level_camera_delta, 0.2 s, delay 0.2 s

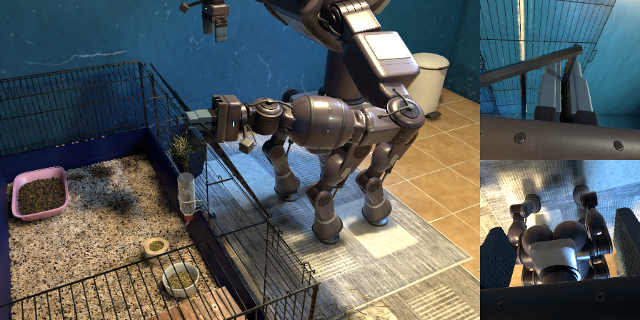R -83 434 1468, 0 100 0, -43 0 90, 94. L -102 437 837, -94 -11 -33, 10 -99 5, 5. Camera 1316, 0 54 84, 100 -1 0

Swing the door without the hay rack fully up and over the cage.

R499500500500500500500 L424573469513490475495
